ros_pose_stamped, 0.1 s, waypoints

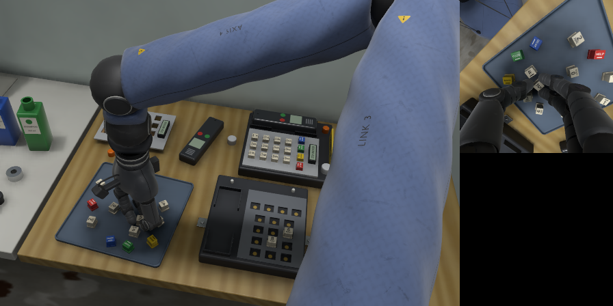R 576 94 30, 0 0 -100, 61 79 0, 8, tips 0 -17 177, 15 13 179, -15 14 178. Base. Camera 63 -184 806, 69 13 -71, 25 -97 6
pose: {position: {x: 0.5756, y: 0.0941, z: 0.0297}, orientation: {x: 0.325, y: 0.946, z: 0.000, w: 0.001}}
gripper: {position: 0.0076}
thumb: {thumb_x: 0.0000, thumb_y: -0.0166, thumb_z: 0.1771}
index: {index_x: 0.0152, index_y: 0.0128, index_z: 0.1787}
middle: {middle_x: -0.0152, middle_y: 0.0142, middle_z: 0.1784}
base: {forward: 0.0000, left: 0.0000, turn_left: 0.000}

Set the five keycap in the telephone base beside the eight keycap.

pose: {position: {x: 0.5756, y: 0.0941, z: 0.0317}, orientation: {x: 0.325, y: 0.946, z: -0.002, w: -0.001}}
gripper: {position: 0.0000}
thumb: {thumb_x: 0.0000, thumb_y: -0.0133, thumb_z: 0.1755}
index: {index_x: 0.0152, index_y: 0.0103, index_z: 0.1771}
middle: {middle_x: -0.0152, middle_y: 0.0122, middle_z: 0.1770}
base: {forward: -0.0008, left: -0.0001, turn_left: 0.000}
